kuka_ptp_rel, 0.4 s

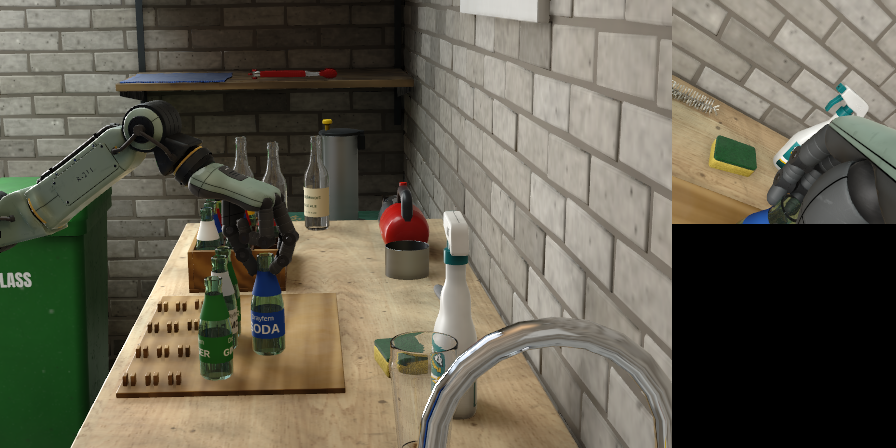R joints 89 19 106 1 -78 -1, 113 -632 1073, 0 -18 -98, 4 -98 18, 17, tips 20 38 148, 30 73 150, 8 75 150, -14 49 74. Torso joints 770. Base. Camera -1303 -1178 1466, 93 29 -22, 29 -96 -1

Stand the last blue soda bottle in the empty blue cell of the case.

PTP_REL {A1 -9.03, A2 -0.55, A3 4.24, A4 -2.02, A5 -4.86, A6 1.35}
GRIP(1.2)
SET_thumb({thumb_x 0.4, thumb_y 6.2, thumb_z -2.9})
SET_index({index_x 0.0, index_y -3.5, index_z -1.4})
SET_middle({middle_x -0.5, middle_y -4.5, middle_z -2.3})
SET_ring({ring_x 0.0, ring_y 1.8, ring_z -4.6})
